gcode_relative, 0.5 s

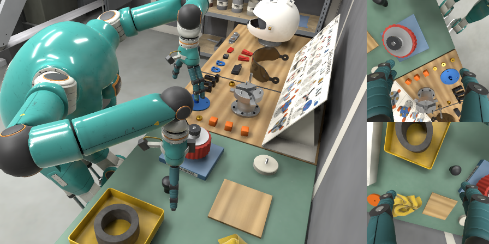R 447 -376 192, 1 1 -100, -17 98 1, 126, tips 0 -75 146, 12 74 147, -12 74 147. L 418 9 228, 1 1 -100, -68 73 0, 126, tips 0 75 145, 12 -74 147, -12 -73 147. Base. Camera 529 -891 800, -10 77 -63, 99 16 4

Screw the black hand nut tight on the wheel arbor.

T2 G91 G1 X-0.7 Y1.8 Z0.8
